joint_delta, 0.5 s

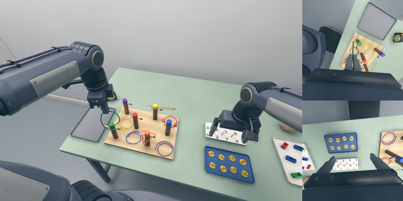R joints -15 12 -4 107 -20 67 20, 399 -197 1009, 0 0 -100, 0 100 0, 110. L joints -15 -3 -9 104 -21 81 -61, 352 274 1086, 1 0 -100, 94 34 1, 3. Torso joints 490. Base. Head 14 46. Camera 50 20 1505, 67 17 -72, 24 -97 0

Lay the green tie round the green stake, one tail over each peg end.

R500500500500500500500500 L513456469520492507237497 B500500500
